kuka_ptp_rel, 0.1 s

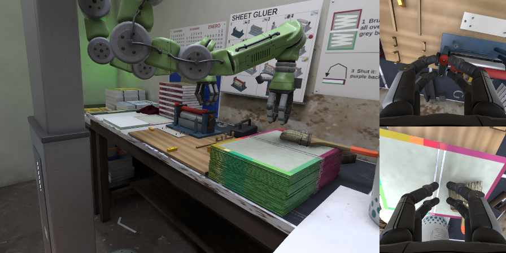R joints 28 -15 80 48 118 150 78, 448 -393 1038, 0 -1 -100, 98 22 0, 14, tips 18 -15 147, 18 15 147, -18 15 146, -18 -15 146. L joints -20 6 54 57 122 152 56, 521 19 1029, 1 -9 -100, -13 99 -9, 20, tips 18 18 147, 18 -18 146, -18 -18 147, -18 17 147. Torso joints 813. Base. Camera -251 -766 1185, 63 74 -25, 77 -64 5

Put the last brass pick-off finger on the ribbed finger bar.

R: GRIP(13.4)
L: PTP_REL {A1 -2.60, A2 -0.55, A3 -1.36, A4 2.14, A5 -0.20, A6 -0.31, A7 3.23}
L: GRIP(19.5)
